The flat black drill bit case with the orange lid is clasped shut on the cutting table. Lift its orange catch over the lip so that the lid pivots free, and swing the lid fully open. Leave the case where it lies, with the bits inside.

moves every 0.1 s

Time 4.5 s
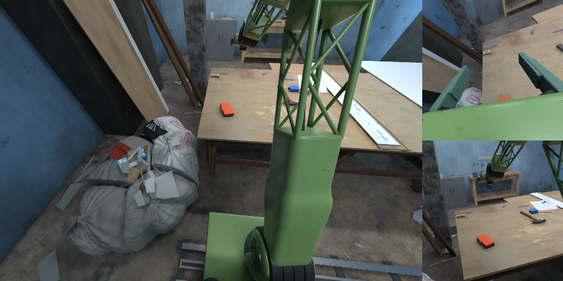C549 R543567503502539592599509494104e546488342

R500500500500500500493
R494513498496497497500
R485532496489492492483
R482540496486490490500
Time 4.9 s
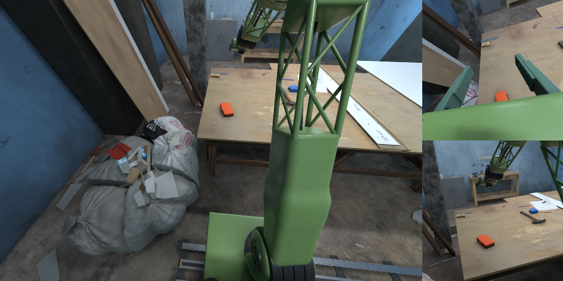C549 R539576502499548588600501501087e545489344

R485535496488491492500
R488530495489493493500
R488529495490493494500
R486535495489491493491
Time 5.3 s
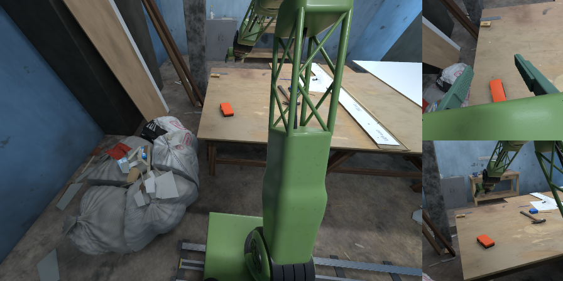C549 R534590500495562578599491514085e543492349

R482548493485485489500
R479559492482480485488
R480562492482477482500
R483558491483476481488
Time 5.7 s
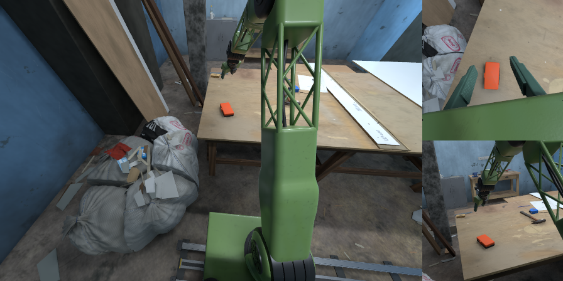C549 R525615496491582557585476547065e540501361

R486554492484475481500
R488552493485475481488
R490549493485475482500
R491546493486476482488
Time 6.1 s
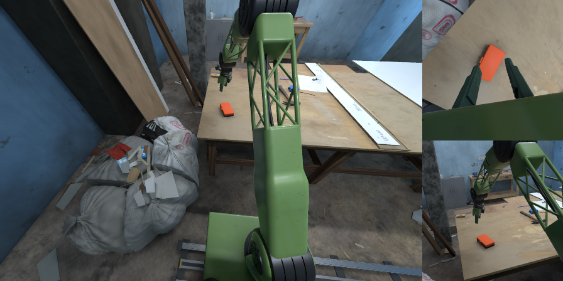C549 R520638493499594534552471581046e534513374

R492544494487477483500
R493542494487477483491
R495541495487477484500
R495540495487477484500
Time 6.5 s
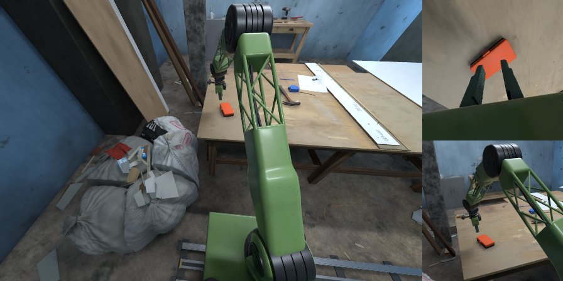C549 R517657490515597517512481597032e526527385

R496538496487478484500
R497535497488480486500
R498527497491484489500
R499518498494489492500
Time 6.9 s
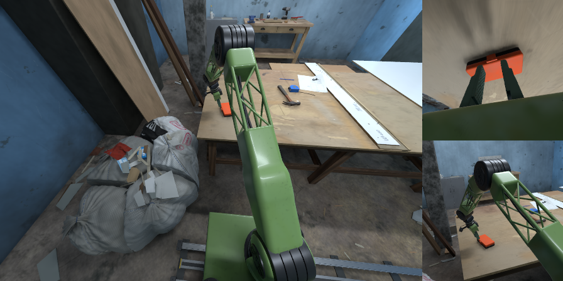C549 R516671489530595507482498598032e518540393

R499508499497495496500
hold
hold
hold
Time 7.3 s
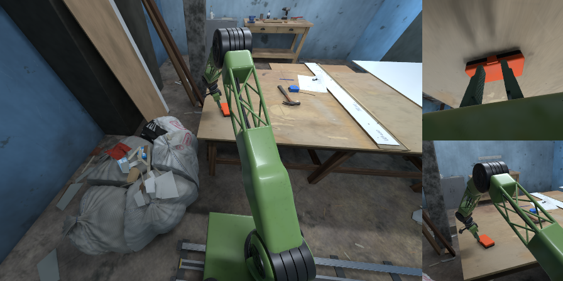C549 R516672489532595507480500598032e516542395

R500510498
R500520497500501500500
R502527499
R504526501
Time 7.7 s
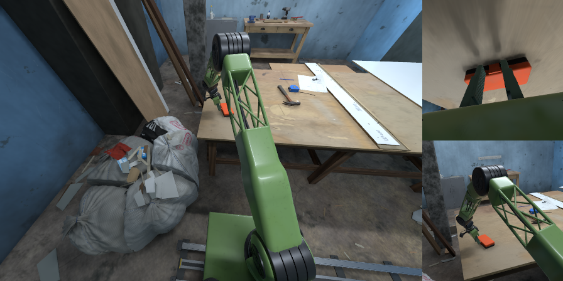C549 R517681488532595506481500598032e516546397

R507520501
R507513501
R506506501
R504503501
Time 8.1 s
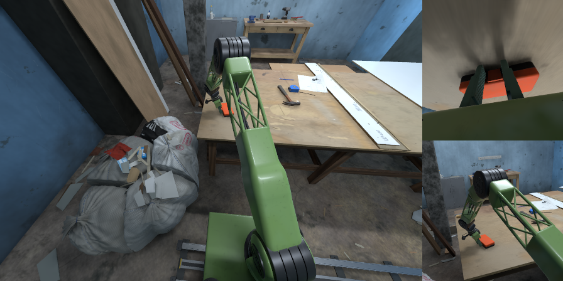C549 R519686488532595506481500598032e517550399

R503501501
R501500500500500500467
hold
R500500500
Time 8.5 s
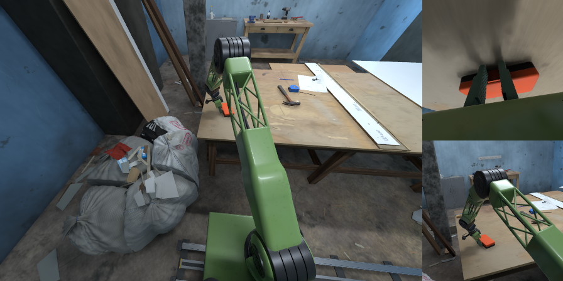C549 R520686489532595506481500598024e517550399

hold
hold
hold
R499500500498500508500
R497500499497500515500
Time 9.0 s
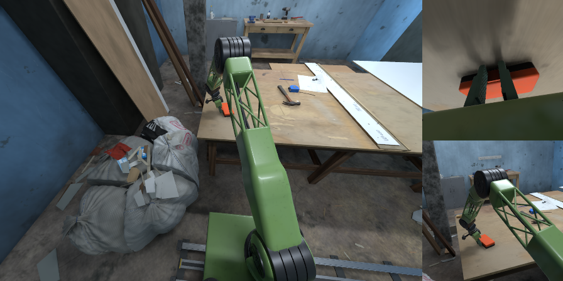C549 R519686489528596505481500598023e519549400

R497500499496500518500
R495500499496500518500
R496499500497500515500
R497499500498500512500
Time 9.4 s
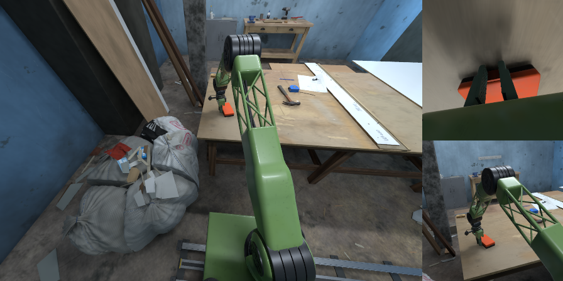C549 R518686488504600500481500598023e527548400

R498495500498500510500
R500491500499500508500
R501489500499500505500
R502491501
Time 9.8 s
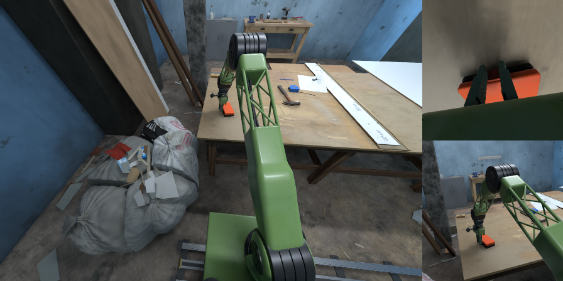C549 R517682488493600498481500598023e532546400

R502492500
R502495500500500500508
hold
hold
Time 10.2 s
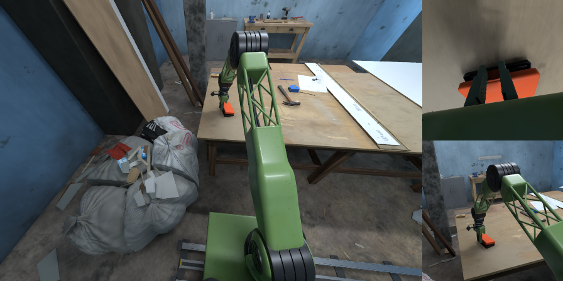C549 R518680488493600498481500598024e533545399

hold
R500500500
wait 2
R503493500500500501500
R505486501
R508481502500500502500
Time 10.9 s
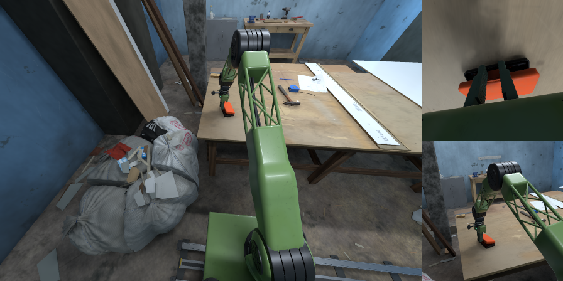C549 R519677489492600498481500598024e534543398

R509481502500500502500
R510481502499500504500
R510484502498500506500
R511487503498500510500
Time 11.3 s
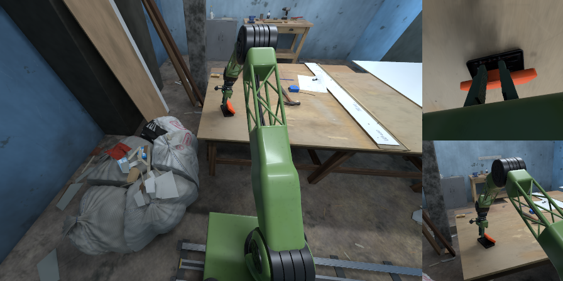C549 R524669489485599497481500598024e539540396

R511488502498500513500
R511489502497500515500
R511490502496500517500
R511491502496500518500
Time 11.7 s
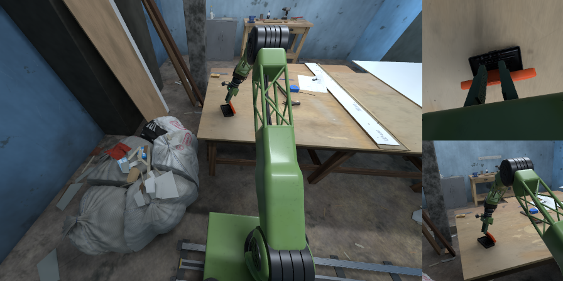C549 R528664490464593493481500598024e550542398

R511493502496500518500
R512494503496500519500
R513495503496500519500
R514496503497500517500
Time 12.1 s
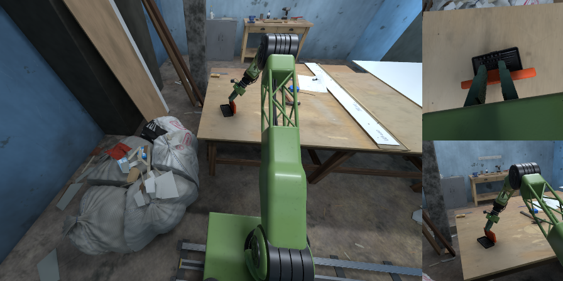C549 R534660491439579488481500598024e563549402

R513497502497500515500
R514498502497500513500
R515500503498500511500
R517502503499500507500
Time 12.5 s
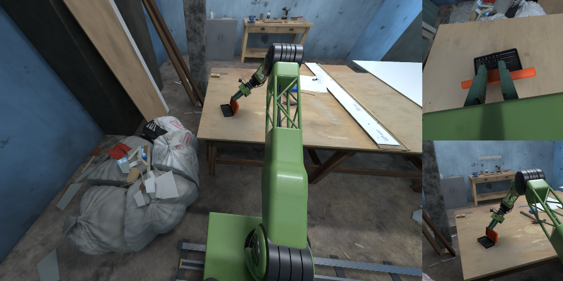C549 R540659493425564485481500598024e572557405

R519505504499500503500
R520509504500500499500
R522513504501500496500
R520516504501500494500
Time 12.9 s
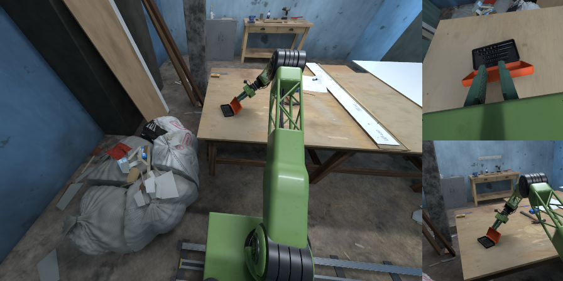C549 R549663494424564485481500598024e578562406

R518518504501500493500
R515520503502500492500
R513522502502500492500
R510521502501500492500
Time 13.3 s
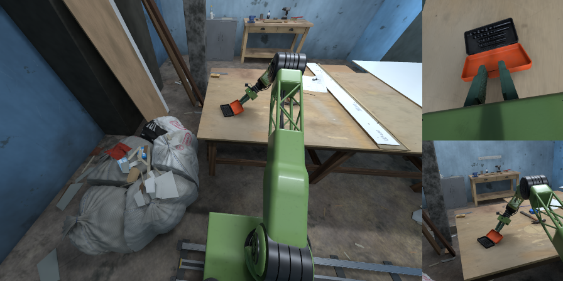C549 R556671496432572487481500598024e580565407

R508519502501500493500
R505515501501500495500
R503513500501501496500
R502510500
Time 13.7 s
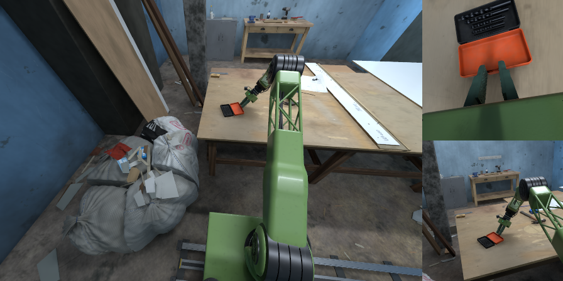C549 R559679496438577488481500598024e579567408

R501506500
R500504501500500499500
hold
hold
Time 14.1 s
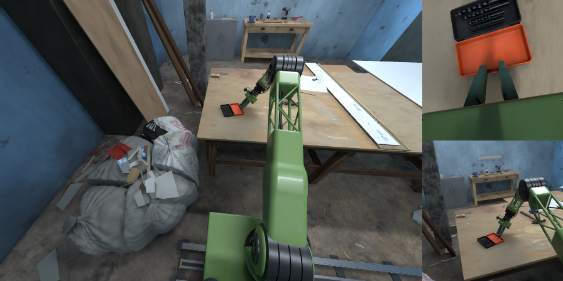C549 R559680496439578488481500598024e579568409

hold
R500499500500500500510
hold
hold
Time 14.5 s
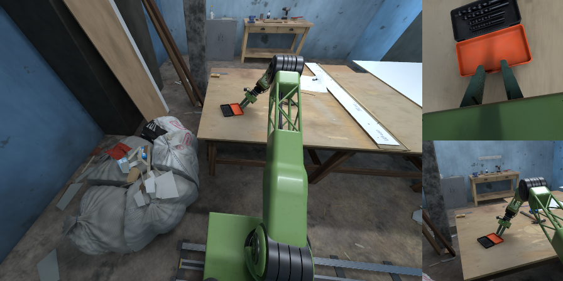C549 R559680496439578488481500598034e579568409

hold
R502496500500500500514
R504488501
R506477502502501498527
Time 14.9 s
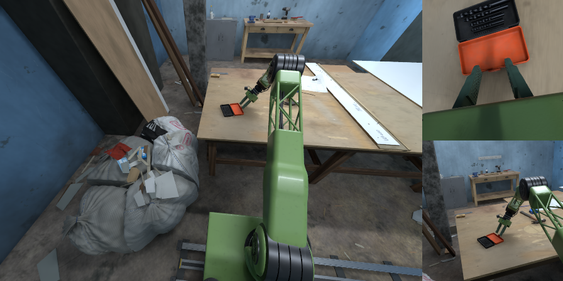C549 R560676497439579489481500598050e579566408

R507468502504502495500
R506464502505503493533
R503465503506503492500
R502469502506503492527
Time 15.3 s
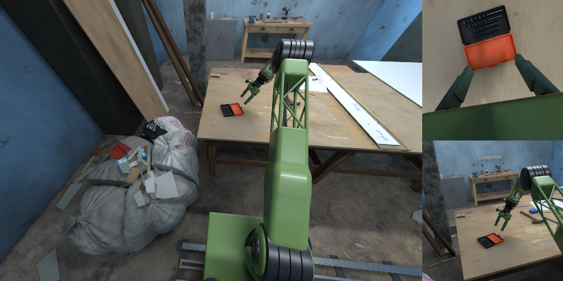C549 R562661498448585498485493599090e577552401

R502473502506504492500
R502483502505503494500
R501493501502501497500
hold
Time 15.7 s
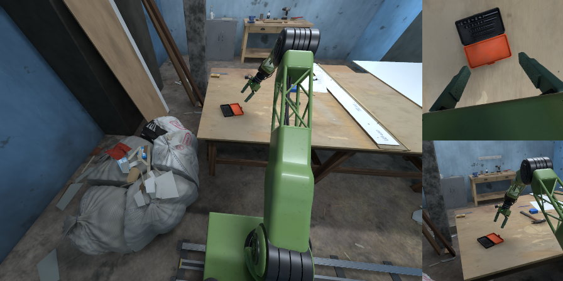C549 R563655498454589504488489599104e574543396

hold
hold
R500500500
hold
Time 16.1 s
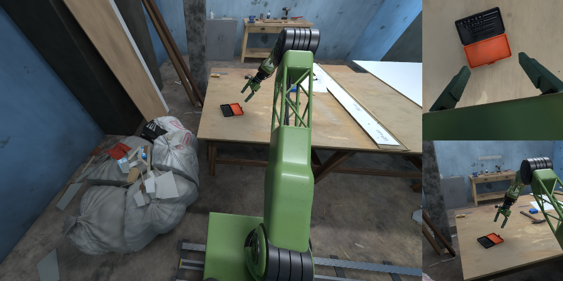C549 R563655498454589504488489599104e574543396

hold
hold
hold
hold
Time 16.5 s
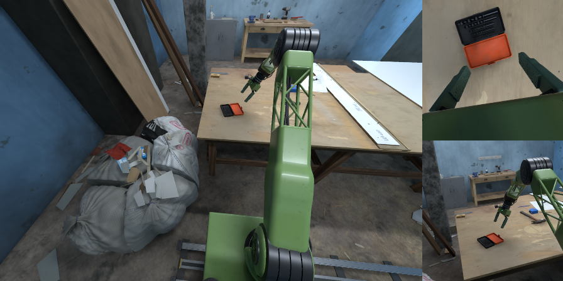C549 R563655498454589504488489599104e574543396

hold
hold
hold
hold
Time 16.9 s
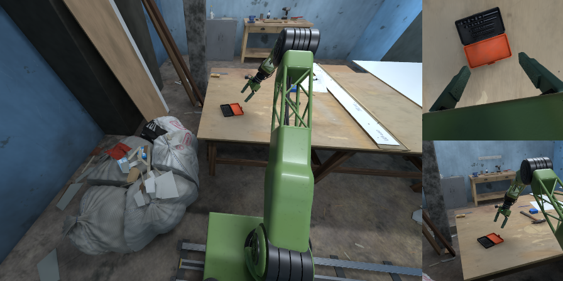C549 R563655498454589504488489599104e574543396

done
